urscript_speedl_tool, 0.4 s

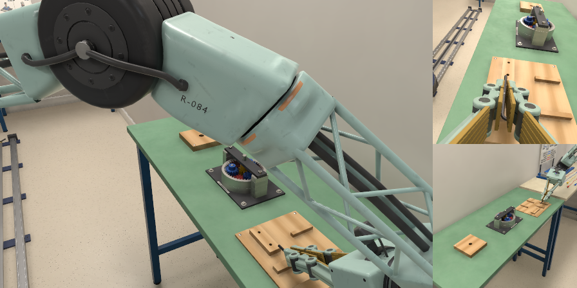R 156 509 490, -39 55 74, 88 -1 47, 4. Base. Camera 575, 0 47 88, 100 0 0

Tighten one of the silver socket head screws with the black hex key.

speedl(in_tool([0.108, 0.031, 0.038, -0.01, -0.65, 0.00]), a=5)
rq_move(255)
set_base([0.000, 0.000, 0.000])
